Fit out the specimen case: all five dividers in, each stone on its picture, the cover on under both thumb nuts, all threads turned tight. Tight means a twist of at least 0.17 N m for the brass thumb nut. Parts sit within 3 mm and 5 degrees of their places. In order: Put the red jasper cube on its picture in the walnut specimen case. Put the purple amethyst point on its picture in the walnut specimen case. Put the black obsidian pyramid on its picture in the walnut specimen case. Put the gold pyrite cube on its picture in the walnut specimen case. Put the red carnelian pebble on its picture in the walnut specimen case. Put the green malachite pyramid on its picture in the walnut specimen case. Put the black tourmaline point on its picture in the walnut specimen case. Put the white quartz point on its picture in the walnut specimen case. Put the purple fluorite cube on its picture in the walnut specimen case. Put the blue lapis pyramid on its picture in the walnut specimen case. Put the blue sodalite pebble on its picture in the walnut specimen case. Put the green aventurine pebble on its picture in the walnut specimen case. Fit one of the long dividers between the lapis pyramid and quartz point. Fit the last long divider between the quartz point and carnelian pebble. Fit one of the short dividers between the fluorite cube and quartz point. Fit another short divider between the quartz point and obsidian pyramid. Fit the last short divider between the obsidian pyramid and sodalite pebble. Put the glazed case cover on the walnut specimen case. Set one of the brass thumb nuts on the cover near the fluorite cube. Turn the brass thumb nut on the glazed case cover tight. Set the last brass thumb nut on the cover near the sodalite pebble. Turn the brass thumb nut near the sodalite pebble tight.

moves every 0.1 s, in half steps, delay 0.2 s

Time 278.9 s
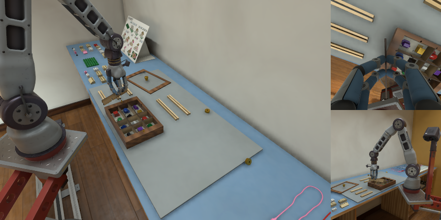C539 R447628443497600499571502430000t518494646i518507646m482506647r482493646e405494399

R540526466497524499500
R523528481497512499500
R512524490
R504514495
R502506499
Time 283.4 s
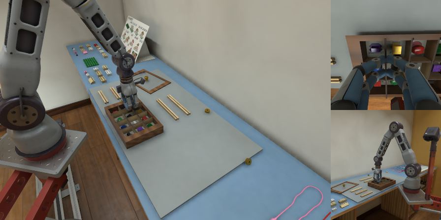C539 R457643435501600500555500416000t518494646i518507646m482506647r482493646e418500403

R500512500
R500512500
R500508500
R500504500
hold
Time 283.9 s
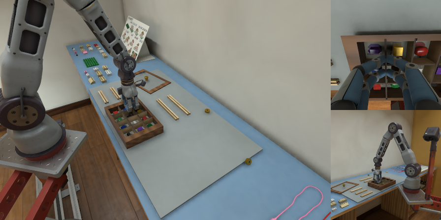C539 R457646435500600500555500416000t518493646i518507646m482507647r482493646e420501405

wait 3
Rt500514493i500479488m500478488r500521488
R501500502t500501500i500499500m500499500r500501500
Rt500499500i500501500m500501500r500499500
R500498500
R500498500t500499499i500500499m500500499r500500499
R500496500r500500499
R500496500t500496499i500504499m500504499r500496499
R500496500t500493500i500507500m500508499r500493500
hold
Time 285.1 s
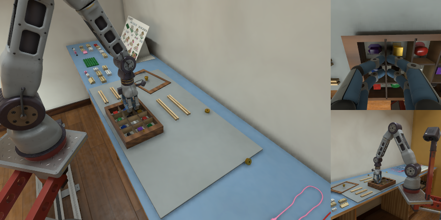C539 R457645435500600500555500416003t518491646i518510646m482509647r482491646e419501404

Rt500497501i500504501m500504501
Rm500501501
Rr500500501
R500498500t500498500i500502500m500502500r500498500
R501488502t500494500i500505500m500505500r500495500
R501478506t500491500i500508500m500509500r500491500
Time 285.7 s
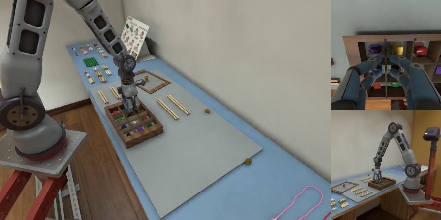C539 R457645435500600500555500416016t518484647i518516647m482516647r482484647e419501404

R503474527t500489500i500511500m500511500r500489500
R506474551500498500500t500491500i500509500m500509500r500491500
R507480576500496500500t500495500
R509484593500494500500
R511490604500492500500
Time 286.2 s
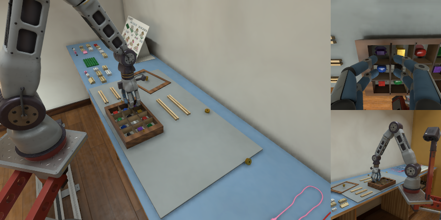C539 R458638445500600500556500417041t518471647i518528647m482528647r482472647e416500406

R512496606502490499500
R512500606502490499500
R511500604502492499500
R510500607503492501500
R510500607503490501500
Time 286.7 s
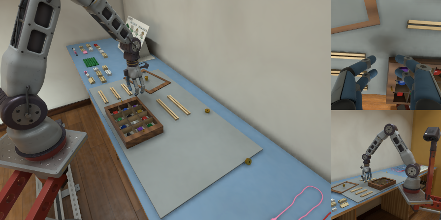C539 R461637473501600500563500422042t518471647i518529647m482529647r482471647e418508421

R512502606500490500500
R511502604500490500500
R511508604502490499500
R511512604502492499500
R510522595502494499500
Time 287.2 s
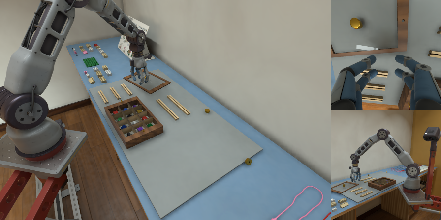C539 R463637499500600500569500427042t518471647i518529647m482529647r482471647e421521437

R508528580502496499500
R506528555
R503524531503498501500
R501512513
R502504503500500500500
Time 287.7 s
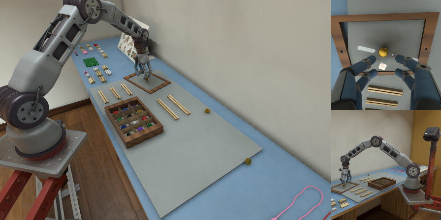C539 R465644521501600501572500431042t518471647i518529647m482529647r482471647e423535449

hold
hold
R500500500
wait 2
R500508500t500504500i500496500m500496500r500504500
R500516500t500505500i500495500m500494500r500505500
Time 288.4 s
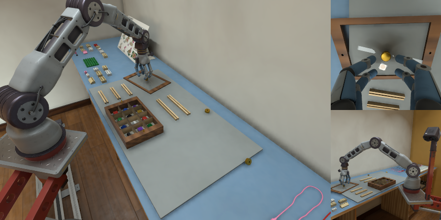C539 R465644521501600501572500431042t518471647i518529647m482529647r482471647e424536449

R502522499t500505500i500495500r500505500
R502520499t500505500i500495500m500494500r500505500
R500514500t500505500i500495500m500494500r500505500
R499508498t500505500i500495500m500494500r500505500
R500504500t500505500i500495500m500494500r500505500
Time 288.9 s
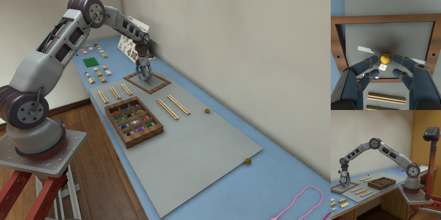C539 R465649521501600501572500431028t518478647i518522647m482521647r482478647e424538450

R500502500t500505500i500495500m500494500r500505500
Rt500500499i500499500m500494500r500505500
Rt500499500m500494500r500505500
Rm500494500r500506500
Rm500494500r500506500
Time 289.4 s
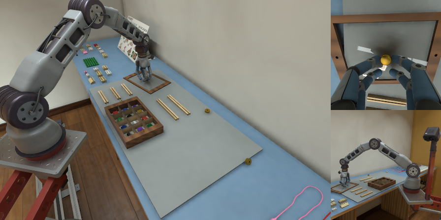C539 R465649521501600501572500431023t518481647i518520647m482514647r482484647e424538450

Rm500494500r500506500
Rm500494500r500506500
Rr500506500
Rt500507498i500490497m500491496r500508496
Rt500516494i500479491m500481488r500519489
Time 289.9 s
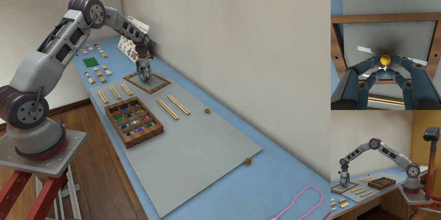C539 R465649521501600501572500431024t518480647i518520647m482506648r482492647e424538450

Rm500480488
Rt500515494i500479492m500480489r500519490
Rt500515494i500478491m500480489r500519490
Rt500516494m500479489r500520490
Rt500517493i500477490m500478488r500521489
Ri500476490m500478487r500522488
R500498500t500518492i500475489m500477486r500523487
R499488498i500474489m500476486
R500476496t500519492i500473488m500475485r500524486
R501458490t500520491i500471486m500473483r500526484
R499444484500502500500t500522489i500469484m500471481r500528482
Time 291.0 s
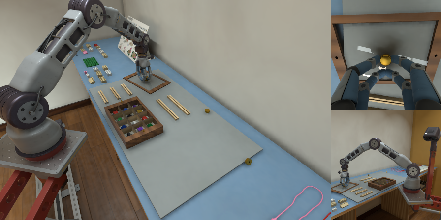C539 R465648521501600501572500431019t518482646i518518646m482504646r482494646e424537449

R497436473t500525488i500465481m500468478r500532479
R497442464500502500500t500527486i500462478m500465474r500535476
R495454447500504500500t500529485i500460476m500463472r500537474
R493468432500506500500
R492478413500506500500r500536474
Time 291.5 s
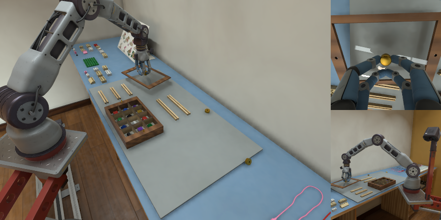C539 R465634514501600501571500430018t518483646i518517646m482504646r482494645e421525441

R491488399500506500500
R490494393500508500500
R490498393498508501500
R490498393498508501500
R490498393499508498500
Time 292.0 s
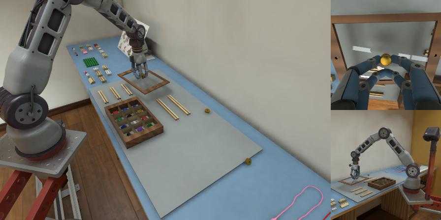C539 R462630488501600502566501425018t518483646i518517646m482504646r482494645e418510424

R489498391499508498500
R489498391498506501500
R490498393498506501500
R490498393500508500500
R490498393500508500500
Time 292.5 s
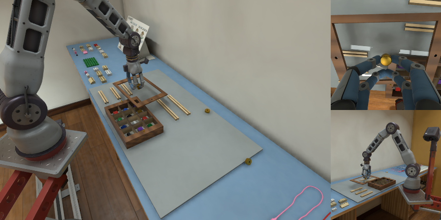C539 R460630459501600501561501421018t518483646i518517646m482504646r482494645e414500408

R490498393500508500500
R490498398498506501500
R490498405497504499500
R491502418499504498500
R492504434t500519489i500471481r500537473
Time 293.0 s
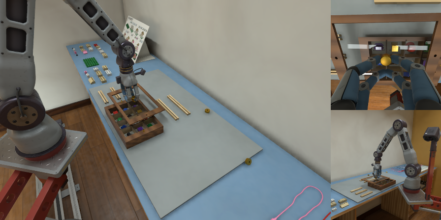C539 R457630428501600501555501417000t519493643i518507643m482504646r482494645e409494393

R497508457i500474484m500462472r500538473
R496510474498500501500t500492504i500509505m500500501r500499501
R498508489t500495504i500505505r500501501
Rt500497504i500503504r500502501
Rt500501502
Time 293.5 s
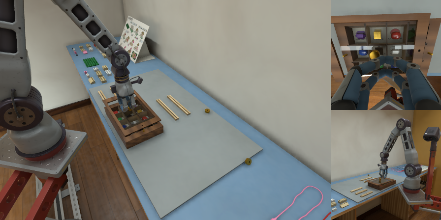C539 R456632417501600501554501416001t519490645i518507644m482505647r482493647e408493389

R500500500t500501501i500501501m500504499r500498499
R500496500t500496500i500505500m500508499r500494499
R499490503t500492500i500509500m500510499r500490499
R496486509501500502500t500490500i500511500m500512500r500488500
R495484518504498502500t500489500i500512500m500512500r500488500
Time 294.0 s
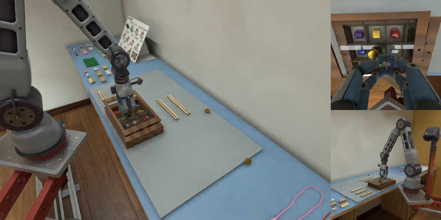C539 R456632417501600501554500416006t519488647i518510646m482510647r482490647e407493388

R494490525505498504500t500489500i500512500m500512500r500488500
R492500529506498506500t500491500i500511500m500510500r500489500
R493508526t500494500m500507500r500493500
R496510517
R498508508501500502500
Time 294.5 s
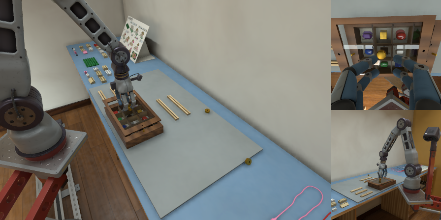C539 R454630424497600504556505417040t519472647i518528646m482528647r482472647e407493390

hold
hold
hold
hold
hold
hold
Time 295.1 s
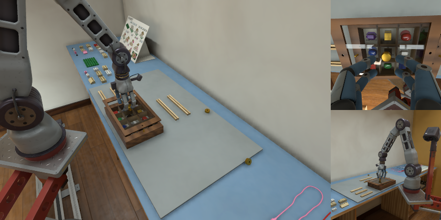C539 R454631425497600505555506417043t519470647i518530646m482529647r482471647e408493391

R499508498t500503500i500498500m500497500r500503500
R499518498t500506500i500495500m500495500r500505500
R500522500501500497500m500495500r500505500
R500520500t500506500i500495500m500495500r500505500
R500514500t500506500i500495500m500495500r500505500
R500508500t500506500m500495500r500505500
Rt500506500i500495500m500495500r500505500
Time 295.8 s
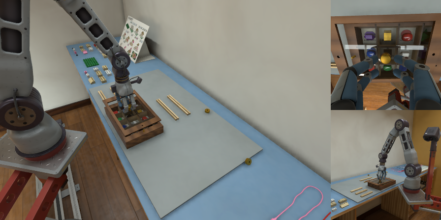C539 R454636424498600505556505417029t519479647i518524646m482523647r482477647e411495393

Rt500501500i500495500m500495500r500505500
R500500500m500495500r500505500
Ri500501500m500495500r500505500
Ri500501500m500495500r500505500
Rm500495500r500505500
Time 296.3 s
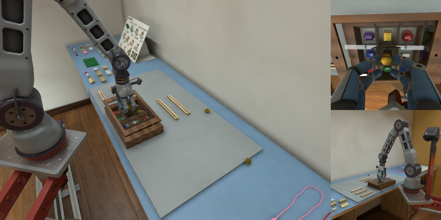C539 R454636424498600505556505417023t519481647i518520647m482516647r482484647e411495393

Rm500494500r500505500
Rm500494500r500505500
Rm500494500r500505500
Rm500494500r500505500
Rt500508497i500490497m500491496r500509496
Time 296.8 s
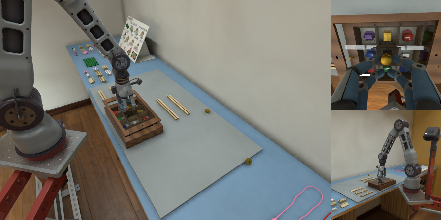C539 R454636425498600505556505417024t519481647i518521647m482508647r482491647e411495393

Rt500519492i500474489m500477486r500523486
Rt500527487i500463481m500467476r500533477
Ri500464481r500533478
Rt500525487i500464480m500468477r500532478
Rt500525487i500463480m500467477r500533477
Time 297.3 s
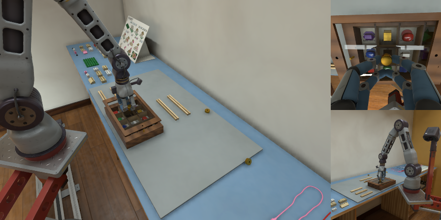C539 R454636425498600505556505417018t519485646i518519646m482504645r482495645e411495393

Rt500526486i500462479m500467476
R500498500i500461478m500466475r500534475
R501490497t500527486r500535475
R504482491t500527485i500460477m500465474r500536474
R507480477496502498500
R510482468492502495500
R510488468492502495500
R508496476
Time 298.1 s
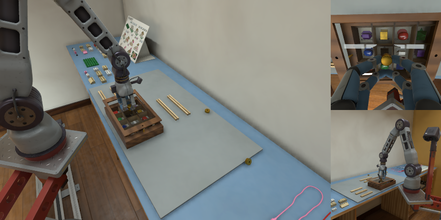C539 R455632420499600503555503417018t519484646i518518646m482504645r482495645e408493390

R505500485
R503500493499502498500
hold
hold
hold
